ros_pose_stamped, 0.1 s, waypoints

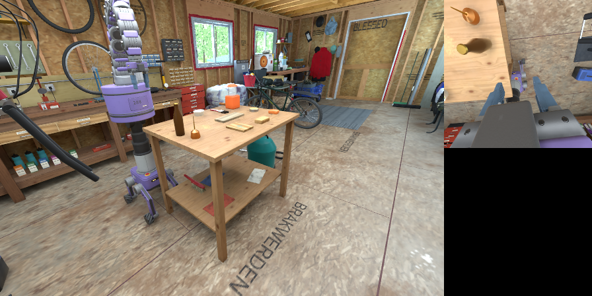R 503 -118 1187, -1 0 -100, 4 -100 0, 60. Base. Camera 1571 -631 1289, -62 66 -42, 75 66 -5
pose: {position: {x: 0.5034, y: -0.1176, z: 1.1866}, orientation: {x: 1.000, y: 0.022, z: -0.006, w: 0.002}}
gripper: {position: 0.0600}
base: {forward: 0.0000, left: 0.0000, turn_left: 0.000}

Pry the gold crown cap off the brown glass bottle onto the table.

pose: {position: {x: 0.5268, y: -0.0736, z: 1.1671}, orientation: {x: 1.000, y: 0.000, z: -0.001, w: -0.001}}
